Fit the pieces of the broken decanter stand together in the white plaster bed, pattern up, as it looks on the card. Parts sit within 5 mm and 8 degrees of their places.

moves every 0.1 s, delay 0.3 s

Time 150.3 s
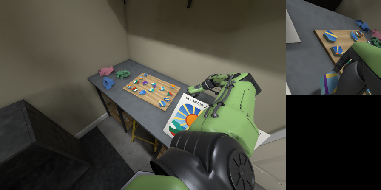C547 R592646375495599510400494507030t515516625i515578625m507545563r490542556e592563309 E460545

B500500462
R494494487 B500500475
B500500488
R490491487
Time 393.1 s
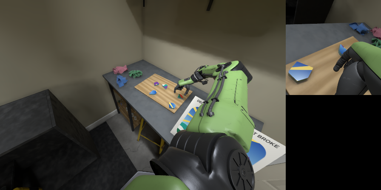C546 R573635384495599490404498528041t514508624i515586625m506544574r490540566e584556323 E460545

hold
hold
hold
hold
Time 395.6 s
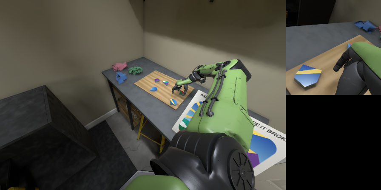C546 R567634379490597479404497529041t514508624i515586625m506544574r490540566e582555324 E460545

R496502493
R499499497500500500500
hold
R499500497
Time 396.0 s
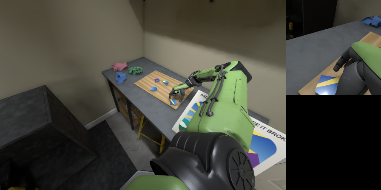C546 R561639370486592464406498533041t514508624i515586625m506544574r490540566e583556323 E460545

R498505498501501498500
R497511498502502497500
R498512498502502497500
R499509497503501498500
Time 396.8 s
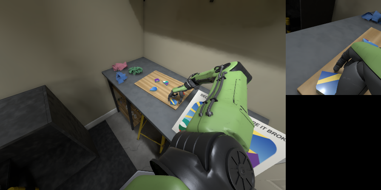C546 R561644370488594467406500535041t514508624i515586625m506544574r490540566e584556323 E460545

hold
R499499497
hold
hold
hold
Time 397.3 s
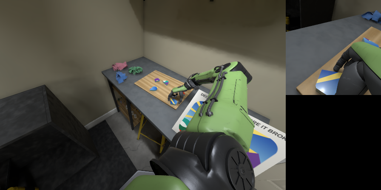C546 R561644370488594467406500535041t514508624i515586625m506544574r490540566e584556323 E460545

R497499498501500499500
hold
hold
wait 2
Rt500508500i500492500
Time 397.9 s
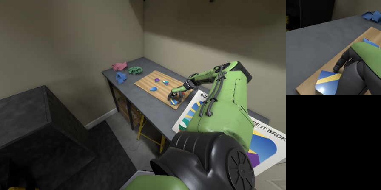C546 R560645370489594468406501535041t514508624i515586625m506544574r490540566e583556323 E460545

Rt501503500i501497500
Rt501507500i501494500m500500499r500500499
Rt500499500i500495500m499500500r500500501
Rt500499500
Ri500499500r500500501
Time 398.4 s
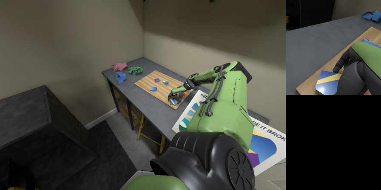C546 R560645370489594468406501535035t515512624i515581625m506544574r490540566e583556323 E460545

Rt500504500i500497500r500500499
Rt501509500i501493500m501500497r500500497
Rt501513499i501489499
Rm501500497r500500497
R499498498t500513498i501488498m500500497r500500497
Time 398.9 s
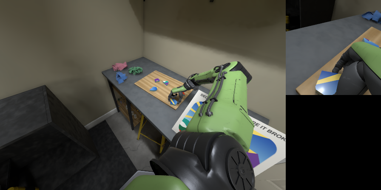C546 R560645370489594468406501535033t515513624i515577625m506544574r490540566e583556323 E460545

R499495498499500501500m500500497r500500497
R499490498497500502500m500500497r500500497
R500485498496500502500t501512499m500500497r500500497
R500483498496499502500
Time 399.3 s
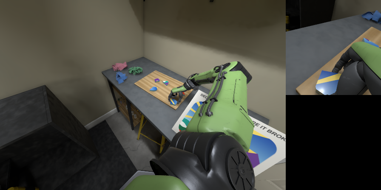C546 R560645370489594468406501535030t515515624i515577625m506544570r490540562e583556323 E460545

R499489498m500500497r500501497
hold
Rm500500497
Rm500501498r500501499
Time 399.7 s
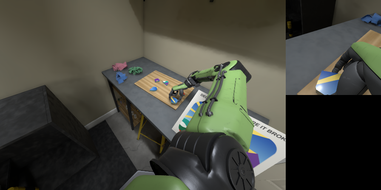C546 R560639370486592463406500534030t515515624i515576625m506544567r490540559e583556323 E460545

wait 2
R499498497r499502499
R499497497499500500500
R500496497
R500495498
R500493503500504500500
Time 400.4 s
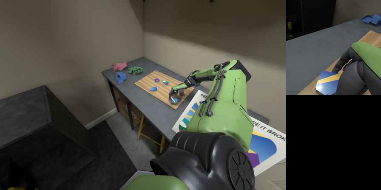C546 R560639370486592463406500534031t515515624i515576625m506545563r490542556e583555324 E460545

R499490510500509500500
R501488518500515499500
R502486524499519498500
R504486526499522498500
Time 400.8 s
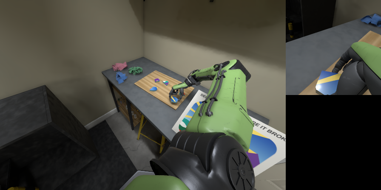C546 R560637371486591462406500535031t515515624i515576625m506545563r489544555e582555324 E460545

R506487526499524499500
R509490525499525500500
R511493524499525500500
R512495520499523500500
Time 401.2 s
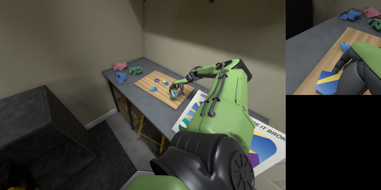C546 R560632381479591465418503557031t515515624i515576625m506545563r489544555e583554323 E460545

R511497517499520500500
R510498512500516501500
R508499508500512501500
R504500503500507500500
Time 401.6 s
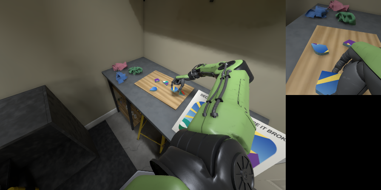C546 R564629392468591473442504582031t515515624i515576625m506545563r489544555e584555322 E460545

hold
hold
R499498497
hold
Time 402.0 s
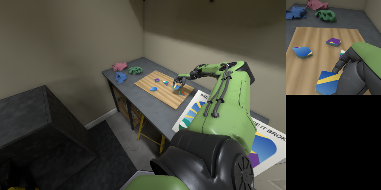C546 R568629397462590478458504591031t515515624i515576625m506545563r489544555e585555322 E460545

B500500492
B500500477
R501499496 B500500457
B500500442
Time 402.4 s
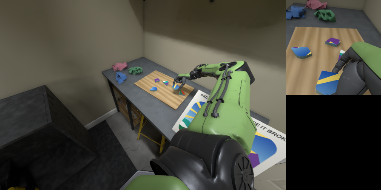C546 R568629397463590478458505591031t515515624i515576625m506545563r489544555e585555322 E460545

R501491483 B500500435
B500500438
B500500448
B500500465
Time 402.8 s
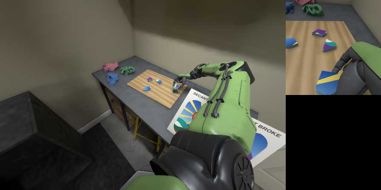C547 R568632395463590477458506591031t515515624i515576625m506545563r489544555e584555315 E460545

R494495487 B500500484
R494494486
hold
hold
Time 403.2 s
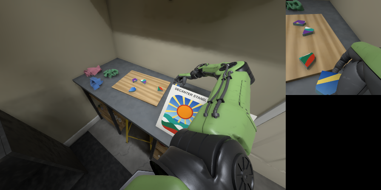C546 R568630396463590478458504591031t515515624i515576625m506545563r489544555e585555318 E460545

hold
hold
hold
R496489484e500498500
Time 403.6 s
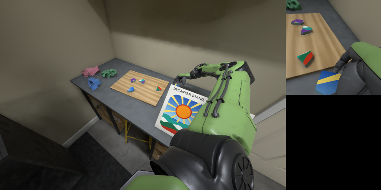C546 R568630396463590478458505591031t515515624i515576625m506545563r489544555e584555318 E460545

R496483483e500492500
R496477483e500485500
R496472483e500480500
R496468483e500478500
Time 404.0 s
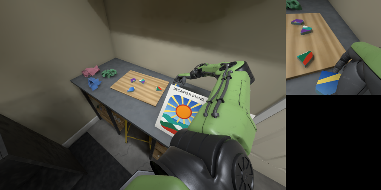C546 R568630396463590478458505591031t515515624i515576625m506545563r489544555e584555318 E460545

R496463483e499476501
R495463483e499476501
R495465483e499476500
R496469482e500477500
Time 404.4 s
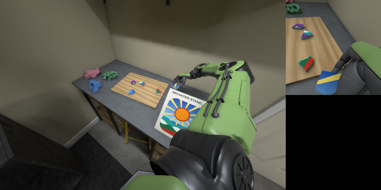C546 R568630396463590478458505591031t515515624i515576625m506545563r489544555e584555317 E460545

R496470482t502512498e501478500
R496469481e500477500
R495468481e500477500
R495467482e500477500
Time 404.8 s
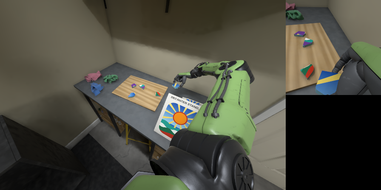C546 R568629397462590478458505590031t515515624i515576625m506545563r489544555e584554318 E460545

R495468482e500477500
R496467481e500477500
R496468481e500477500
R496468481e500477500
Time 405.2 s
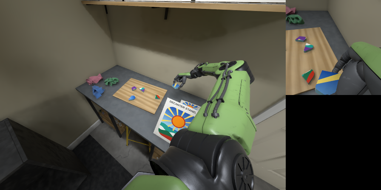C546 R568629396462590477458505590031t516515624i515576625m506545563r489544555e584554317 E460545

R495470481e501478500
R495475481e501480499
R495481481e501487499
hold
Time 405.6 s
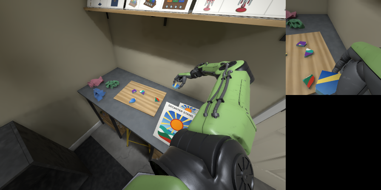C546 R568629396462590478458505590031t516515624i515576625m506545563r489544555e584554317 E460545

hold
R497493482500501500500
R502501478499504500500
R509512474498508500500
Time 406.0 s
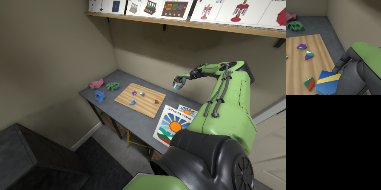C546 R567631396463590478458505591031t516515624i515576625m506545563r489544555e584555317 E460545

R518525469498513500500
R525532466497517499500
R530537464497520499500
R532536464498522498500t500512499i501488498
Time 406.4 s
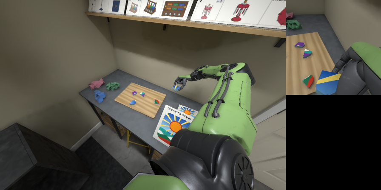C546 R570635395461590478463506593031t516515624i515576625m506545563r489544555e586557316 E460545

R535535463499524497500
R537531464499525496500
R539528464500527496500
R539525465501527495500
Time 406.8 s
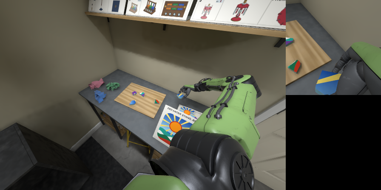C546 R583653387457589485489511599031t516515624i515576625m506545563r489544555e592565308 E460545

R540522465502527494500
R538518464502527494500
R535513464502524494500
R529508466502521495500
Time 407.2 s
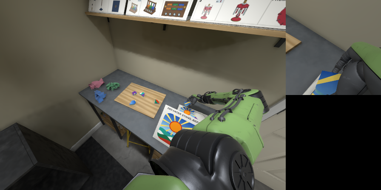C546 R601670379459591500526511596031t515515624i515576625m506545563r489544555e598574299 E460545

R522503469502517496500
R514500472502512497500
R506495478501506498500
R500491483501502499500
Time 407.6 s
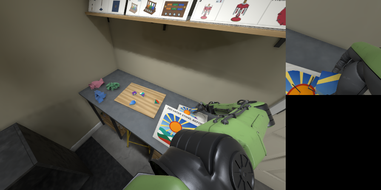C546 R617680371469594515557506582031t515515624i515576625m506545563r489544555e602581291 E460545

hold
R496489486
R496489486
R496491485501499499500
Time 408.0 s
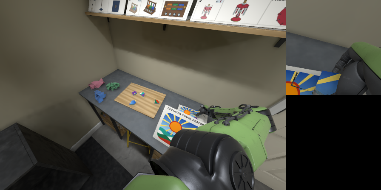C546 R623683368473594520566503575031t515515624i515576625m506545563r489544555e602583288 E460545

R497494484501498499500
R497496484502499499500
R496496485502499500500
R493494486502500500500
R492492487
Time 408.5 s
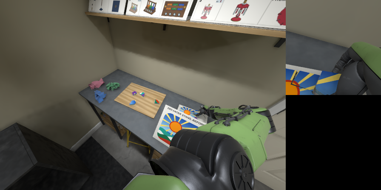C546 R623684368474595520566503575031t515515624i515576625m506545563r489544555e602584288 E460545

R491491487
R492491487
hold
hold
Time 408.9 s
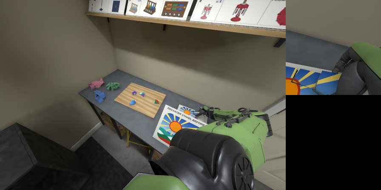C546 R622686368474594521565501576031t515515624i515576625m506545563r489544555e602587287 E460545

R495491486
hold
R495492486t500509499i501491499
Rt500503500i500497500
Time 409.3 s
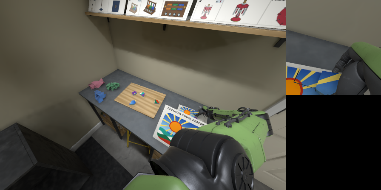C546 R621685368474594521565501576031t515515624i515576625m506545563r489544555e602586287 E460545

Rt500499500i500501500
Rt500497500i500502500
Rt500496500i500502500
Rt500495500i500503500
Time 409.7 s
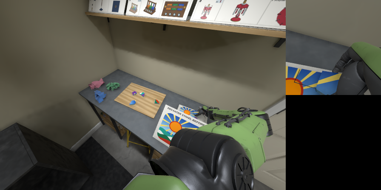C546 R621685368474594521565501576031t514515624i515578625m506545563r489544555e602586287 E460545

R496492486501500500500t500494500i500504500m500499505r500498504
Rt500495500m500498507r500499505
R497491485t500496500m500498508r500499505
Rm500500506r501499506
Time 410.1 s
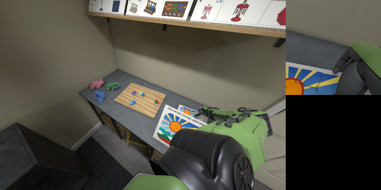C546 R621686368474594521565501576035t515512624i515581625m506545563r489543555e602586287 E460545

Rm500501504
R497487486500500499500r500499504
R497482486499500499500
R497476487497500498500t500501500r500499502
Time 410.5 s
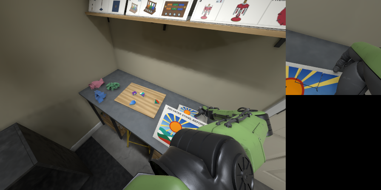C546 R621686368473594521565502576039t515508624i515583625m506543572r490541563e602586287 E460545

R498474488496500498500t500502500
R497478488497500498500m500500501
Rt500502500
hold
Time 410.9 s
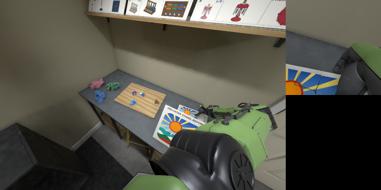C546 R621682368475595518565503576040t515508624i515583625m506544574r490540566e602581289 E460545

hold
R497484497503500498500t500499500i500501500
R496478509507500496500t500499500
R492474522511500495500
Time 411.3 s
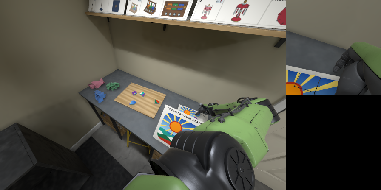C546 R621680368477596516566504575038t515510624i515583625m506544575r490540566e602576293 E460545

R487474528514501495500
R480477526514503496500
R476481520513504497500
R478486511510504498500
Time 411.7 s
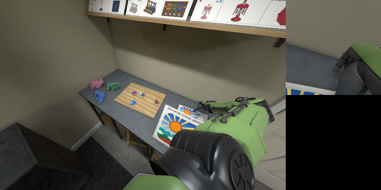C546 R620676379481595525566493575039t515509624i515584625m506544575r490540566e601578294 E460545

R482490504507503499500
R490494495
hold
hold
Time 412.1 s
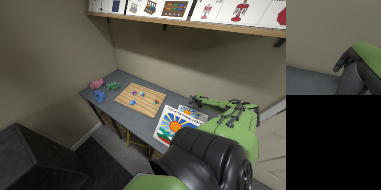C546 R611670394486591540569480569039t515509624i515584625m506544575r490540566e598585295 E460545

R499498483501500500500
hold
B500500501
B500500510
B500500527
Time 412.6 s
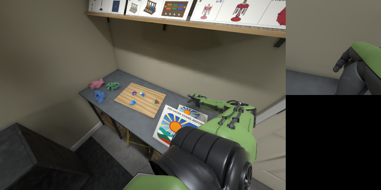C546 R610670396487590542570478568039t515509624i515584625m506544575r490540566e597587295 E460545

R498497484 B500500546
R496497484 B500500559
R496497484 B500500564
R497498483 B500500562
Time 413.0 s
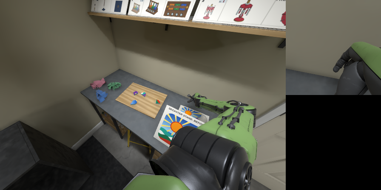C546 R610670396487590542570478568039t515509624i515584625m506544575r490540566e596587296 E460545

B500500552
R500498482 B500500536
R502498482 B501500517
B507500504
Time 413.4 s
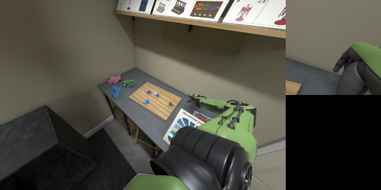C546 R609669396487590542570478568039t515509624i515584625m506544575r490540566e597587295 E460545

R501504497 B520500498
B535500498
R497505503 B549500498
B557500497
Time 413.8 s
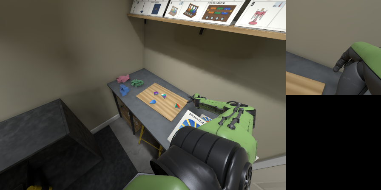C545 R609668398487589543570477568039t515509624i515584625m506544575r490540566e596589303 E460545

B562500498
B563500499
B560500500
B553500501
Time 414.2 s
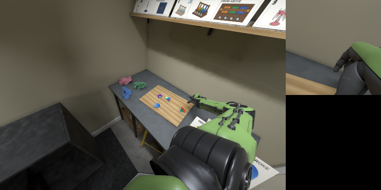C546 R610670397487590543570478568039t515509624i515584625m506544575r490540566e596589299 E460545

B542500501
B528500501
B513500501
hold
